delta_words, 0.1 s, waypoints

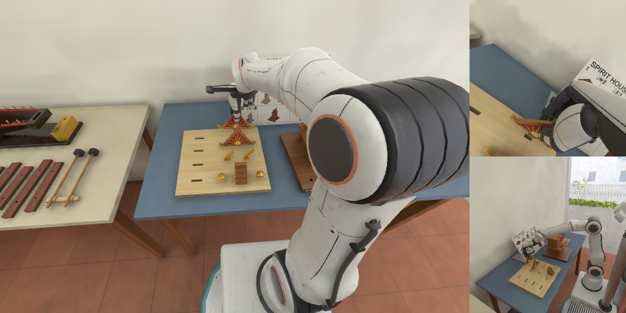R 8 512 634, 0 100 1, -8 -1 100, 3, tips 22 53 177, 33 78 178, 9 77 178, -14 60 80, -31 59 72. Base. Head -4 51. Camera 615, 0 78 63, 100 0 0

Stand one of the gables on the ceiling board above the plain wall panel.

R right 3 up 38 tipnear 1 close 3t502516495i499493497m499491496r500500500l501500500 B500499500 E498500
